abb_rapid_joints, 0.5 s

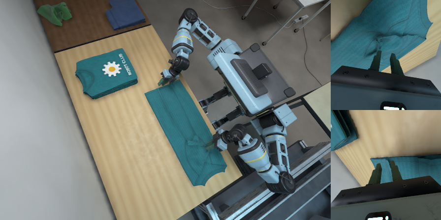R joints -19 118 60 128 72 -68 -16, 536 -288 58, 54 -2 -84, -84 9 -54, 26. L joints 139 54 -86 136 76 -91 28, 473 207 82, 49 2 -87, 70 59 41, 26. Torso joints 247. Base. Camera 852 131 1005, -25 -24 -94, -88 45 12
T_ROB_R: MoveAbsJ [-19.2,117.7,60.2,127.5,71.6,-68.3,-15.9], vmax, fine, tool0;
T_ROB_R: g_MoveTo 25.7;
T_ROB_L: MoveAbsJ [139.4,54.0,-86.3,136.3,76.0,-91.3,27.9], vmax, fine, tool0;
T_ROB_L: g_MoveTo 25.7;
Set_torso [246.6];
Set_base [0.0,0.0,0.0];

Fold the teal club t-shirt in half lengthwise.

T_ROB_R: MoveAbsJ [-14.6,119.4,62.0,115.8,95.3,-78.3,-26.0], vmax, fine, tool0;
T_ROB_L: MoveAbsJ [142.7,53.6,-81.9,127.1,94.8,-97.4,25.5], vmax, fine, tool0;
